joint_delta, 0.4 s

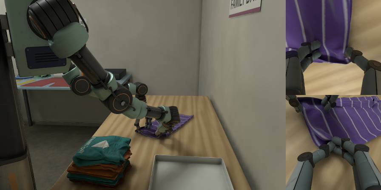R joints 28 -11 39 42 -56 -26, 577 38 38, 22 70 -67, 94 2 33, 0, tips 0 -4 144, 12 5 146, -12 7 146. L joints 20 -9 65 -6 -82 26, 529 151 26, 4 -5 -100, -92 -39 -2, 53, tips 0 36 146, 12 -34 147, -12 -34 147. Torso joints 856. Base. Camera -16 -889 565, 45 85 -28, 88 -47 -3

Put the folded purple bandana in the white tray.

Rt500508497i500493497m500491496 L501507495507504497511t500505500i500494500m500494500 B500500500
